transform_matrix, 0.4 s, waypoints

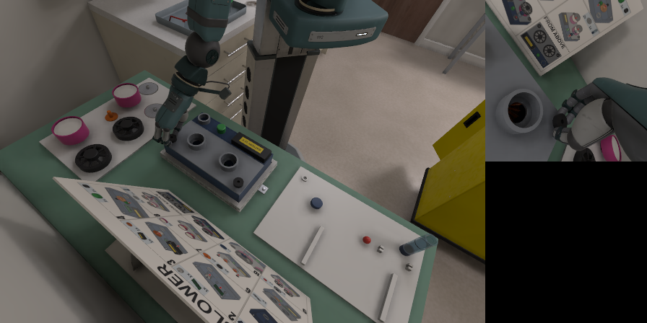R 271 -466 80, -18 -16 -97, 67 -75 0, 16, tips 14 34 123, 23 66 124, 6 63 125. Base. Camera 716 -420 563, -54 20 -81, 26 96 6
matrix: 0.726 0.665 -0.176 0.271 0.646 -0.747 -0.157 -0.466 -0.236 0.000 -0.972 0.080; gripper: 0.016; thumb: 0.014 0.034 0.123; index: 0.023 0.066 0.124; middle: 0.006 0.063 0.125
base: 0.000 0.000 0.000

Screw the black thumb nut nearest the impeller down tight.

matrix: 0.778 0.611 -0.142 0.274 0.601 -0.791 -0.112 -0.466 -0.181 0.001 -0.983 0.081; gripper: 0.001; thumb: 0.020 0.064 0.109; index: 0.022 0.055 0.121; middle: 0.006 0.047 0.117
